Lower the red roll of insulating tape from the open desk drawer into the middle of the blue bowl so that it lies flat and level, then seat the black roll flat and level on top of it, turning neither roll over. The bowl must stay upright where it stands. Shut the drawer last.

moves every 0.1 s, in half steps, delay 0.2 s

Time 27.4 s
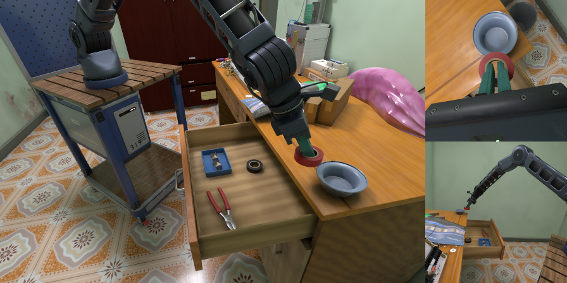C534 R555580347546588487473500404007e460463435

R546522486
R525516491
R511508498
hold
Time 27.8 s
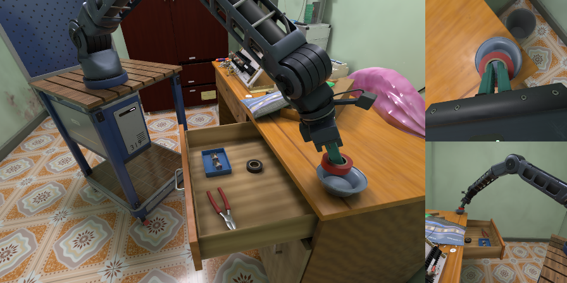C534 R566583343546588486470500405007e465473434

hold
hold
R506522498
R512540497
R512558497
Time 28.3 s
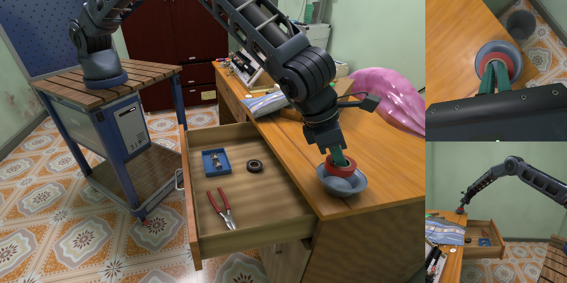C534 R566584343546587486470500405007e465474434

R508556497
R504548499
R502538499
R501532502
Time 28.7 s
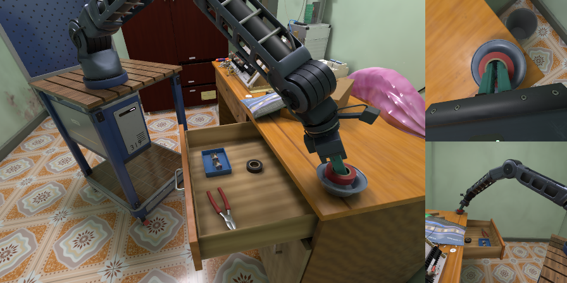C534 R568591342546587486470500404007e467479432

R501526502
R501518502
hold
hold
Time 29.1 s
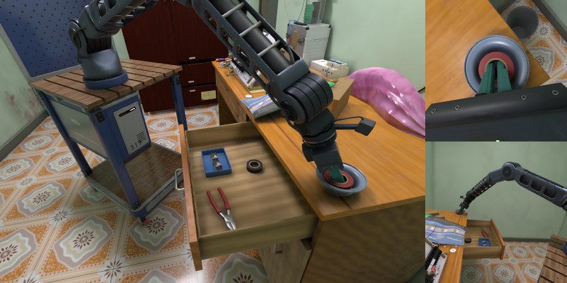C534 R568597342546587486470500405007e467483431

hold
R501506502500500500495
hold
hold
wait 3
